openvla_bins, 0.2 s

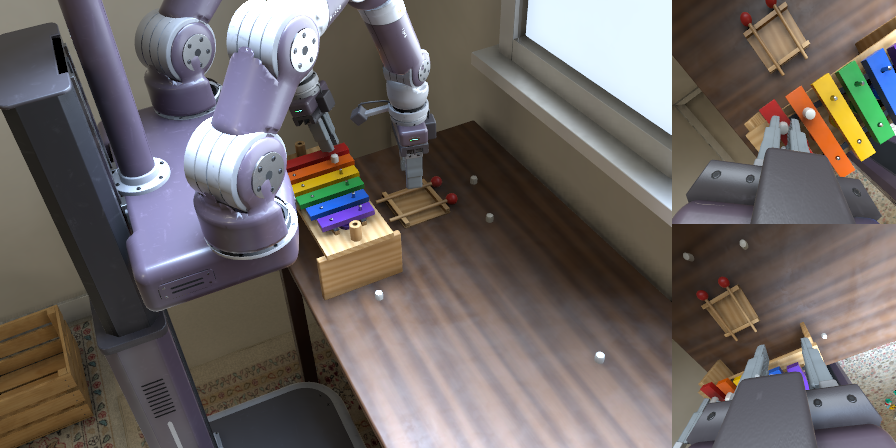R 141 -96 1347, 10 75 65, 12 64 -76, 48. L -16 -172 1519, 37 78 51, -39 63 -67, 15. Base. Camera 1743, -10 -75 -65

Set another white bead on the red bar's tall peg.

128 128 128 128 128 128 130 127 126 127 130 124 132 80 128 128 128
